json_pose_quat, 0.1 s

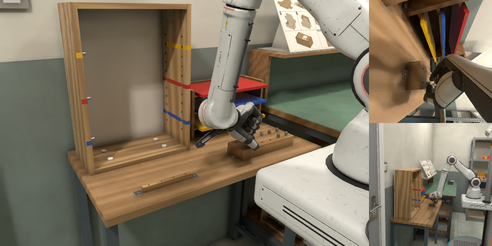R 523 -160 51, -21 -69 -70, 85 -48 22, 4, tips 25 48 155, 25 85 157, 9 61 105, -14 58 94, -31 56 84. Base. Camera -181 561 480, 80 -49 -35, -52 -85 0
{"arm": {"position": [0.523, -0.160, 0.051], "rotation": [0.278, 0.817, 0.426, -0.271], "gripper": 0.004, "thumb": [0.025, 0.048, 0.155], "index": [0.025, 0.085, 0.157], "middle": [0.009, 0.061, 0.105], "ring": [-0.014, 0.058, 0.094], "little": [-0.031, 0.056, 0.084]}, "base": [0.000, 0.000, 0.000]}

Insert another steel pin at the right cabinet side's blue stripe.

{"arm": {"gripper": 0.000, "thumb": [0.024, 0.053, 0.155], "index": [0.025, 0.080, 0.157], "middle": [0.009, 0.062, 0.105], "little": [-0.030, 0.056, 0.085]}}
